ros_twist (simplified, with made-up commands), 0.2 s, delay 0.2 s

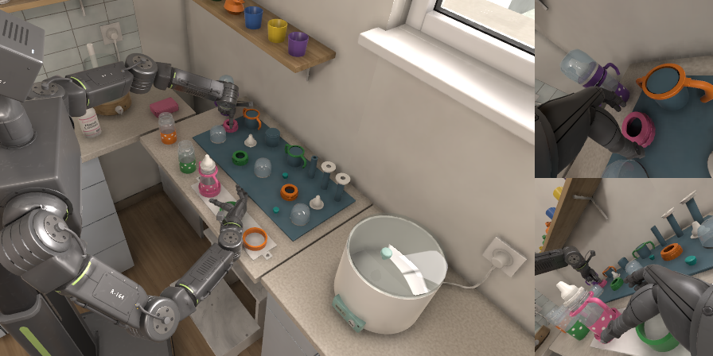R 490 100 72, -32 94 -14, 95 33 0, 81, tips 13 -8 104, 18 88 105, 3 88 105, -10 88 102, -24 87 86. L 601 492 52, 0 0 -100, -17 -98 0, 69, tips 13 2 105, 20 -80 105, 6 -80 105, -8 -34 55, -18 -32 50. Base. Camera 315 -732 1028, 24 65 -72, 95 -30 5

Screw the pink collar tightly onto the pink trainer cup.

right_twist: {linear: {x: -0.036, y: 0.105, z: 0.001}, angular: {x: 0.00, y: 0.00, z: 0.00}}
right_gripper: {position: 0.081}
right_thumb: {thumb_x: 0.000, thumb_y: 0.000, thumb_z: 0.000}
right_index: {index_x: 0.000, index_y: 0.000, index_z: 0.000}
right_middle: {middle_x: 0.000, middle_y: 0.000, middle_z: 0.000}
right_ring: {ring_x: 0.000, ring_y: 0.000, ring_z: 0.000}
right_little: {little_x: 0.000, little_y: 0.000, little_z: 0.000}
left_twist: {linear: {x: 0.003, y: -0.001, z: -0.106}, angular: {x: 0.00, y: 0.00, z: 0.00}}
left_gripper: {position: 0.069}
left_thumb: {thumb_x: 0.000, thumb_y: 0.000, thumb_z: 0.000}
left_index: {index_x: 0.000, index_y: 0.000, index_z: 0.000}
left_middle: {middle_x: 0.000, middle_y: 0.000, middle_z: 0.000}
left_ring: {ring_x: 0.000, ring_y: 0.000, ring_z: 0.000}
left_little: {little_x: 0.000, little_y: 0.000, little_z: 0.000}
cmd_vel: {linear: {x: 0.000, y: 0.000}, angular: {z: 0.00}}
